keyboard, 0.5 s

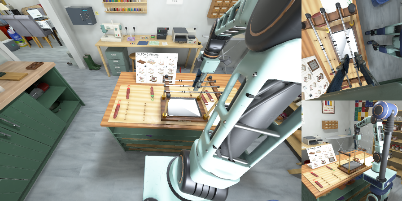R 266 396 446, -1 100 0, -4 0 -100, 21. Base. Camera 718, 0 76 65, 100 0 0

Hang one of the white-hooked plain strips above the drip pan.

> r23
